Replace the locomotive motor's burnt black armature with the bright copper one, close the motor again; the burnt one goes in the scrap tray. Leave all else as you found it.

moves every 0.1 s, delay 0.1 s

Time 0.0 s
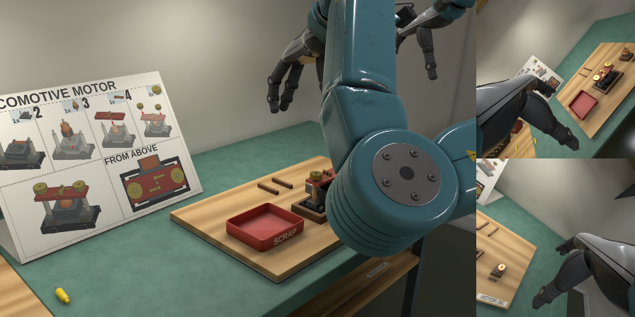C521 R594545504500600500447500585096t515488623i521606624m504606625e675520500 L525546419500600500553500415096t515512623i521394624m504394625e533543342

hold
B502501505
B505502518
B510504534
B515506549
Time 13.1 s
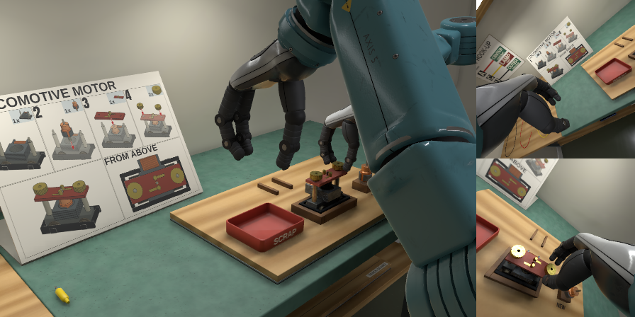C521 R553587476499600499464500593033t516523625i524570626m506571625e616530501 L508546376500600500579500439041t515481625i523425626m506424626e542543307

R501501499500557499500e468482459
R500499500501557500500e473503462
R500499500501557499500e479513464
R501502500500551499500t499506500i500494500m500495500e482505466
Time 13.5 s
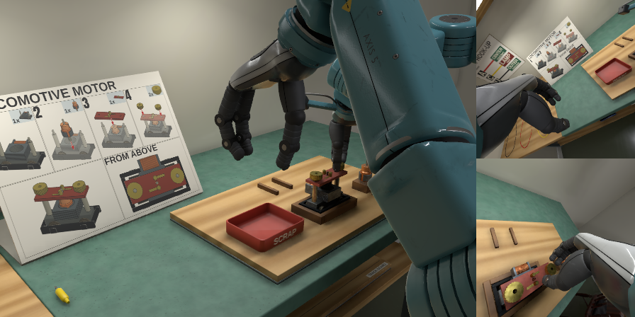C521 R553588476500600500547500588033t516523625i524570626m506571625e605529485 L508546376500600500579500438041t515481625i523425626m506424626e542543307

R500502499500540500500e487497472
R500501499500526500500t500506500i500494500m500495500
R500500500500512500500t500505500i500496500m500495500
Rt501508498i499496499m500497499
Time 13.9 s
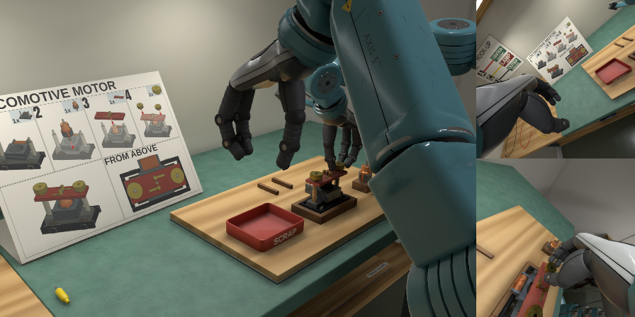C521 R553588475500600500579500562021t515529625i524565626m506565625e601529477 L508546376500600500579500438041t515481625i523425626m506424626e542543307

Rt502519493i498490496m499493496
Rt502523492i498489496m499492496
R500501501500494500500t502517494i498491497m500494497
R501501501500483500500i498490497m500493498
R501501501500470500500t501515495m500494498e508497520
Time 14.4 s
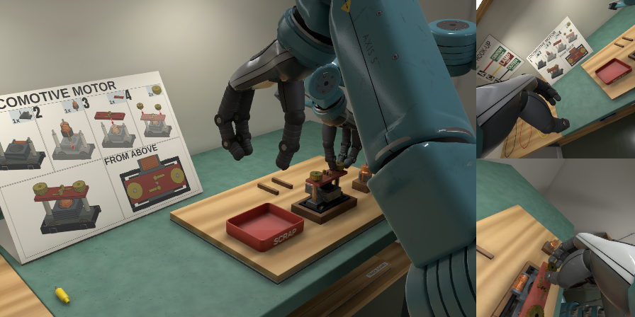C521 R553588475500600500577500564017t515531624i524564625m506563624e601529477 L508546376500600500579500438041t515481625i523425626m506424626e542543307

R500501501500456500500t501517494e514498529
R500501501500447500500t501519494i499489497m500494498e519501535
R500500501500444500500t501520494
R499501501500443500500
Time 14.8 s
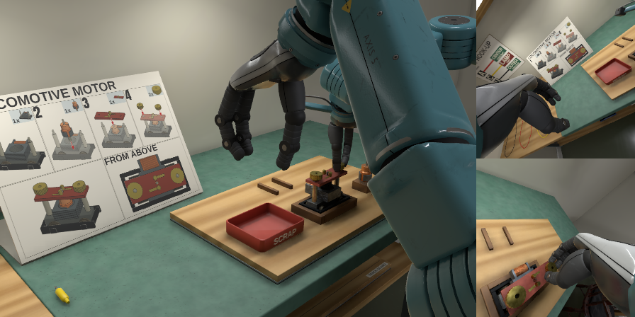C521 R554588475500600500517500599017t515531624i524563625m506562624e609527492 L508546376500600500579500438041t515481625i523425626m506424626e542543307

R499501500500443500500t502519494
R500501500499443500500e534487536
R500501500499443500500
R499501500499443500500
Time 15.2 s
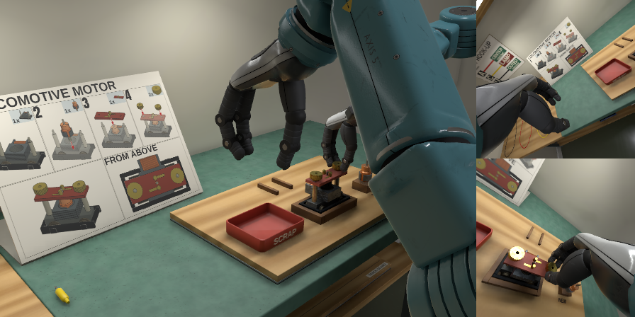C521 R554588476500600500437500578016t515531624i524563625m506563624e623522507 L508546377500600500579500438041t515481625i523425626m506424626e542543307

R499501500499443500500e538495527
R499501500500446500500
R499501500500454500500
R499501500499460500500
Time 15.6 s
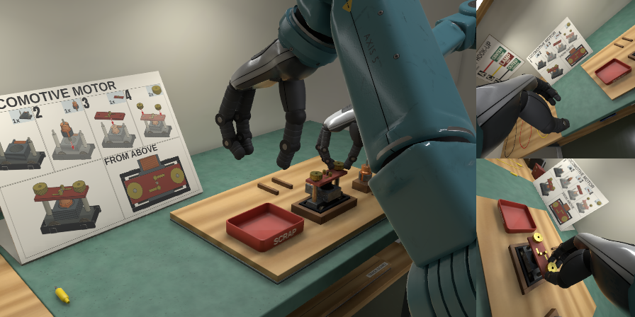C521 R554588476501600501401500516016t515531624i524562625m506563624e634521515 L508546377500600500579500438041t515481625i523425626m506424626e542543307

R499501500499463500500
R499501500499465500500
R498501499499467500500e499519501
R498501499499466500500e496535499
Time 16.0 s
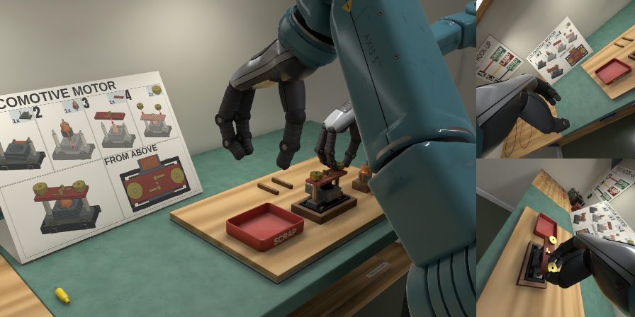C521 R554588476500600501408501461016t515531624i524562625m506563624e638521517 L508546377500600500579500438041t515481625i523425626m506424626e542543307

R499501499499461500500e488548493
R499501499500455499500
R500501499500450499500
R499501499500446499500
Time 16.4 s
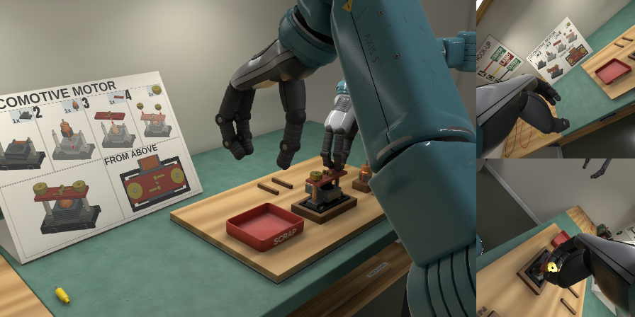C521 R554588476500600501444501417016t515531624i524563625m506562624e633537514 L508546377500600500579500438041t515481625i523425626m506424626e542543307

R500501498499451499500
R500501498499462499500t501518494i498491497m500495498
R500500498500477499500t500509498i499496499m500498499
Rt499500500i500501500m500501500
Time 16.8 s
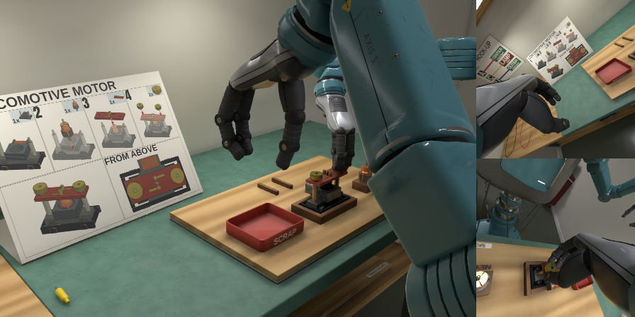C521 R553588476499600500510500401016t516531624i524563625m506562624e617538501 L508546377500600500579500438041t515481625i523425626m506424626e542543307

R501499499500506499500t500499500m500501500
R501498499500519499500t500499500i500502500m500502500
R500498500500534500500t500499500i500502500m500502500e530501529
R500498500500547500500t501498499i500503500m500504500
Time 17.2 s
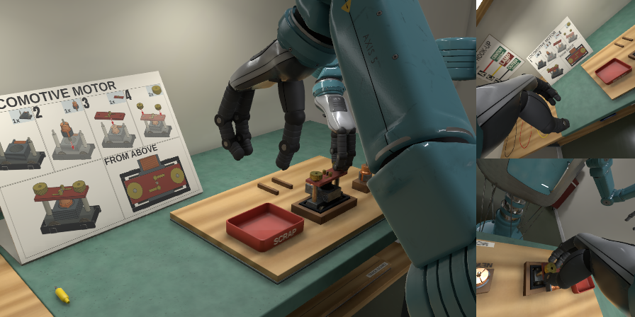C521 R553588476500600500505500400021t515528625i524564625m506563624e618539502 L508546376500600500579500438041t515481625i523425626m506424626e542543307

R501499500500552500500t501495500i500506500m500506501
R501500500499550500500t500495500
R500499500499547501500t500497500e526485517
R500499500499544501500m501502500
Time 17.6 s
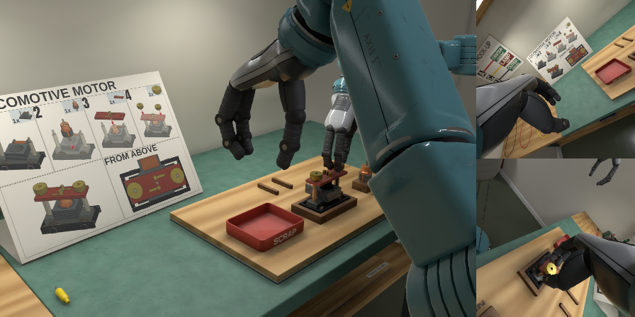C521 R554588476501600501438501421031t516524624i524570625m506569625e634537515 L508546377500600500579500438041t515481625i523425626m506424626e542543307

R500500499499542501500e511489506
R500500499499541500500
R500500500500542500500
R500500500500544500500
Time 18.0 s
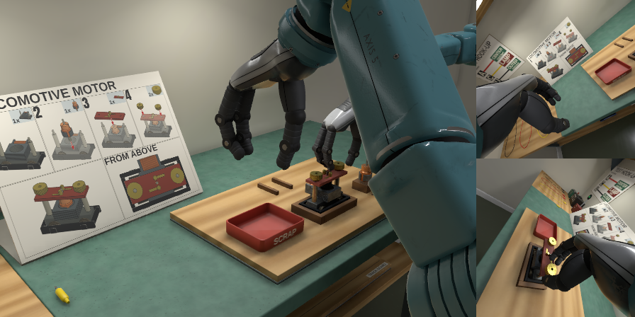C521 R554588475500600500404500473033t515523624i524571625m507571625e639532518 L508546377500600500579500438041t515481625i523425626m506424626e542543307

R499500500500549500500
R499500500500554500500
R499500500500556500500
R499500501501557500500e460505470
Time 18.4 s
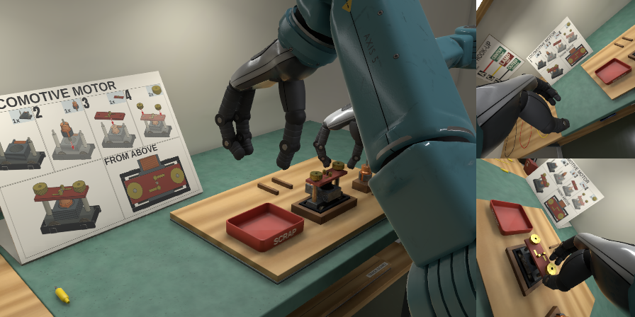C521 R554588475500600499410501543033t515523624i524571625m507571625e631534513 L508546377500600500579500438041t515481625i523425626m506424626e542543307

R500500500501558499500e459502465
R500500499501557499500e461489462
R500500499501557499500e464474460
R500499500501557499500e469480460
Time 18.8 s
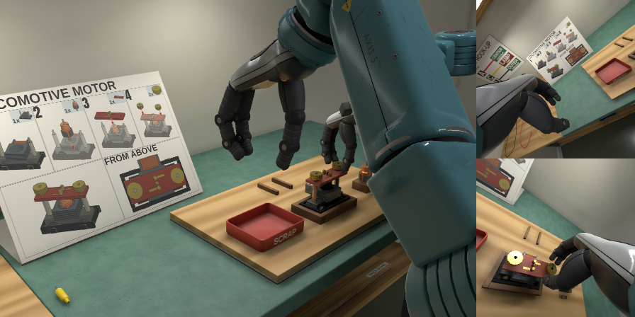C521 R553588475500600499483501598033t515523624i524571625m507571625e612530495 L508546376500600500579500439041t515481625i523425626m506424626e542543307

R500499500500557500500e476497463
R500501500500556500500t500501500i499498500m500499500e480500464
R501502500500547499500t500505500i499495500m500495500e484497468
R500501500501535500500i500495500e489497476
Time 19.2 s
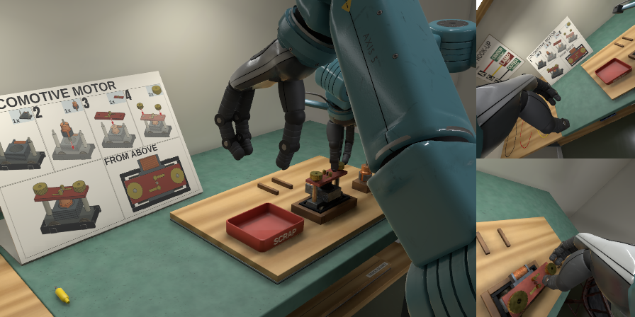C521 R553588476500600500562500579032t515523624i524570625m507570625e603529480 L508546377500600500579500438041t515481625i523425626m506424626e542543307

R500500500501520500500i500495500m500495500
R500501500500507500500t500503500i500495500m500495500
Rt499503500
Rt499504500i500499500m499500500
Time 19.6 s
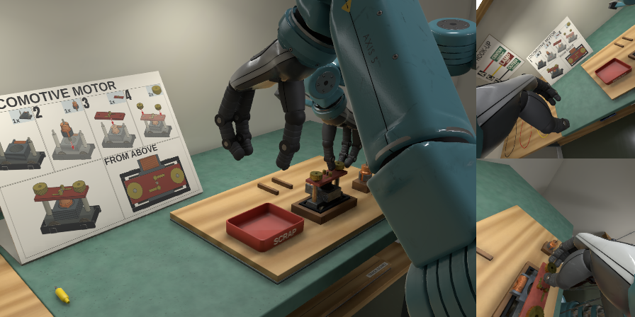C521 R553588475500600500579500561022t516528624i524564626m507565625e601529476 L508546376500600500579500438041t515481625i523425626m506424626e542543307

R500500500500499500500t500505499i500497499m499498499
R500501500500490500500t501512497i499493498m499494498
R500501500500478500500t502518494i498490497m500491496
R500501500500463500500e511500523
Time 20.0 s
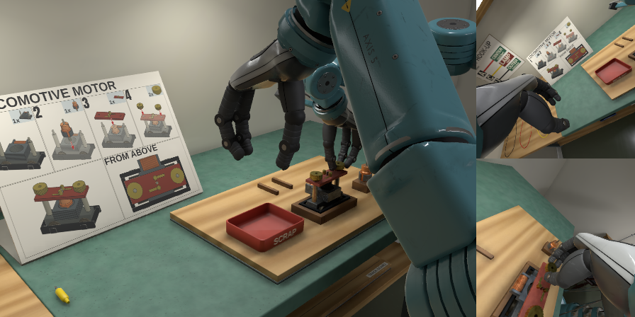C521 R553588475500600500576500565018t515530624i524563626m506563625e602528478 L508546376500600500579500438041t515481625i523425626m506424626e542543307

R500501500500451500500t501518494i498488496m500491496e516502532
R500501501499445500500m500491497e520499536
R499500501500444500500
R499500500500444500500i499489497
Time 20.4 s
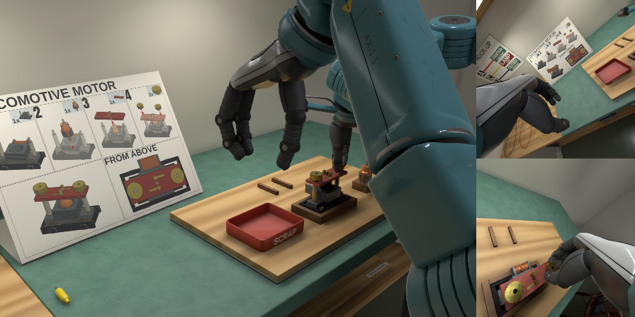C521 R554588476500600500518500598017t516531624i524563625m506562624e608528490 L508546377500600500579500438041t515481625i523425626m506424626e542543307

R500501500500444500500
R500501500499444500500e535489535
R500501500499443499500
R500501499499443499500e538495529
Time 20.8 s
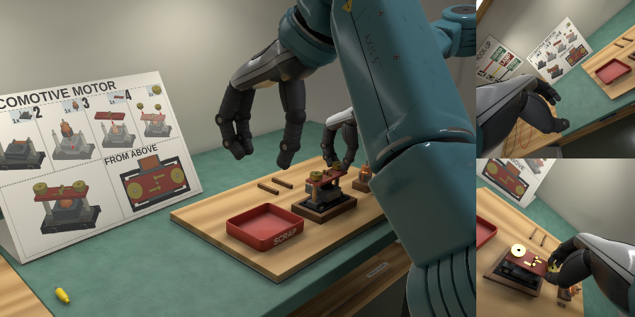C521 R554588476500600500431500572016t515530624i525562625m506562625e625522509 L508546377500600500579500438041t515481625i523425626m506424626e542543307

R500501499499444500500t503517495i498491497m500492497
R500501499499450500500e528496517
R500501499499457500500t503516495m499493497
R500501499500461500500i498492497
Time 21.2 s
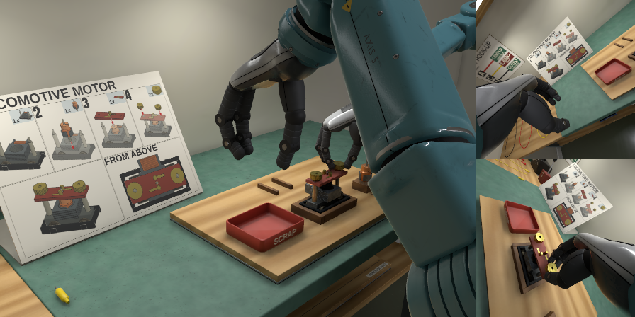C521 R554588476501600500400501510017t515530624i524562625m507562625e635521515 L508546377500600500579500438041t515481625i523425626m506424626e542543307

R499501500500464500500
R499501500499466500500t502517494i498491497
R499500499499467500500t502518494i498490497m500492497e499526501
R499500499500464500500t502519494e495541498
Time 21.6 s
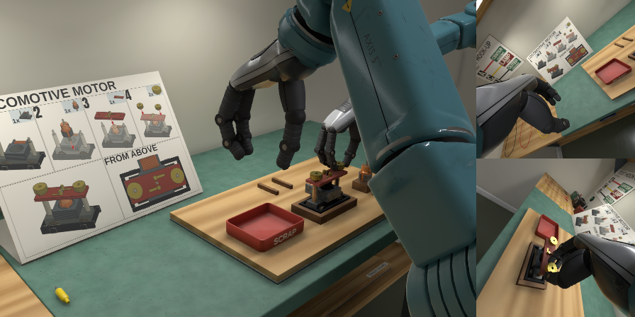C521 R554588476500600500413500451017t516530624i524562625m505562624e637525517 L508546377500600500579500438041t515481625i523425626m506424626e542543307

R500500500500458500500e485547490
R500501500500453500500
R500501500500448500500
R500501499501446500500
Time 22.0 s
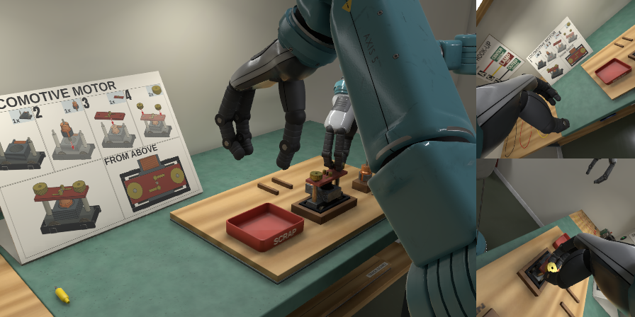C521 R553588476500600500459500409016t516530624i524562625m506561625e628539510 L508546377500600500579500438041t515481625i523425626m506424626e542543307

R500501499500455499500
R500500499500467499500t500514496i499492497m500495498
R500500499501482500500t500505499i500497500m500498500
R500499499502496499500t500499500i500501500m500501500
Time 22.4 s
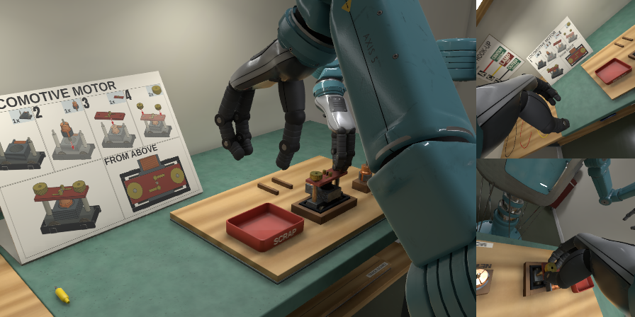C521 R553588476500600499513499401016t516530624i524562625m506561625e616539500 L508546377500600500579500438041t515481625i523425626m506424626e542543307

R500498500501511499500i500502500m500502500
R500498500501525499500t500499500i499502500m500502500e522499523
R501498501501540500500t500499500i500503500m500503500
R501499501500550500500t500495500i500506500m500506500
